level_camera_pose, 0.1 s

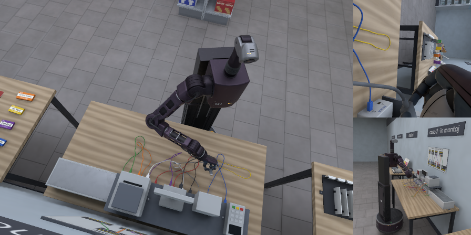R 268 1197 238, 13 70 -70, 98 0 18, 6, tips 16 24 92, 15 48 94, 5 37 53, -8 33 49, -18 33 44. Base. Camera 2210, 5 90 43, 100 -6 0
R567799309513570430598500518006t500500500i500500500m500500500r500500500l500500500 B500500500

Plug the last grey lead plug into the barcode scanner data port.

R567799302503570429600500505000t501523484i507473475
